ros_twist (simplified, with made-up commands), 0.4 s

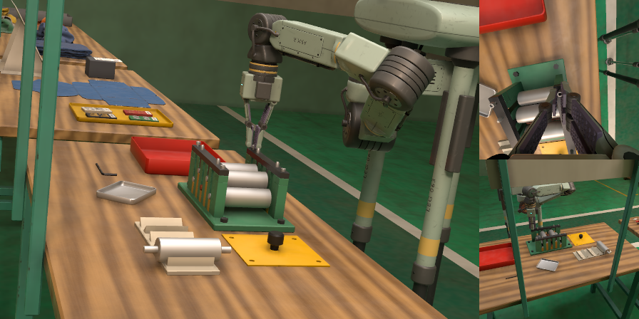R 499 -34 134, 0 0 -100, -97 26 0, 5. Base. Camera 1220 1562 474, -39 -90 -22, -92 37 13

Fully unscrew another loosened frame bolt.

twist: {linear: {x: -0.001, y: 0.002, z: 0.000}, angular: {x: -0.01, y: 0.01, z: 2.19}}
gripper: {position: 0.007}
cmd_vel: {linear: {x: 0.000, y: 0.000}, angular: {z: 0.000}}
